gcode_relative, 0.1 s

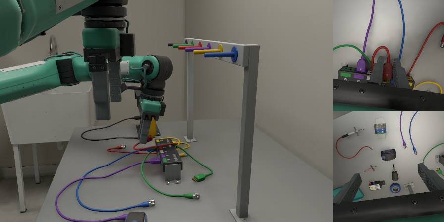R 546 37 281, 0 0 -100, 0 100 0, 110. L 571 371 93, -22 -2 -98, -17 99 2, 19. Camera 639 -449 400, 0 96 -27, 100 -1 -1

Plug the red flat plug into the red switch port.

T2 G91 G1 X-0.2 Y0.5 Z0.1 A-0.1 B0.1 C-0.2 S0.0
